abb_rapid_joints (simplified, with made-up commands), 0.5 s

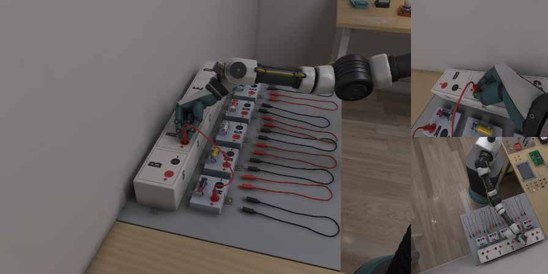R joints 57 36 40 52 -52 24, 686 -524 927, 47 57 -67, 74 -67 -5, 1, tips 16 36 124, 16 58 126, 7 45 63, -10 43 56, -22 42 51. Torso joints 314. Base. Camera 984 242 1576, -33 -71 -63, -90 44 -2
MoveAbsJ [57.4,35.6,39.9,52.3,-52.2,24.1], v10, fine, tool0;
g_MoveTo 1.0;
Set_thumb [16.4,35.6,124.1];
Set_index [15.9,58.2,125.9];
Set_middle [6.8,45.0,62.7];
Set_ring [-10.2,42.9,56.0];
Set_little [-22.1,41.8,50.5];
Set_torso [314.2];
Set_base [0.0,0.0,0.0];

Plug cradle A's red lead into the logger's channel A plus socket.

MoveAbsJ [57.2,35.8,42.2,51.1,-53.6,26.3], v20, fine, tool0;
g_MoveTo 13.6;
Set_thumb [15.2,27.8,124.2];
Set_index [15.3,65.8,125.7];
Set_middle [6.8,45.0,68.0];
Set_ring [-10.2,41.7,60.3];
Set_little [-21.1,39.8,55.5];
Set_base [0.0,0.1,0.0];
